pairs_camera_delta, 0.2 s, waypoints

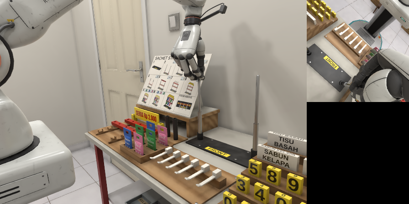R 184 -103 873, 37 79 48, -61 60 -52, 0, tips 21 61 175, 32 68 175, 8 68 173, -14 61 80, -31 59 72. Base. Camera 376, -7 -97 -22

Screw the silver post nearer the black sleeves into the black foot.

position x=-4 y=+0 z=-5 rotation rx=+1.3 ry=+12.5 rz=+3.4 thumb thumb_x=+4 thumb_y=+28 thumb_z=-12 index index_x=-2 index_y=-7 index_z=-3 middle middle_x=+0 middle_y=-4 middle_z=-2 ring ring_x=+0 ring_y=+0 ring_z=+0 little little_x=+1 little_y=+0 little_z=+0 | base forward=+0 left=+0 turn_left=+0.0
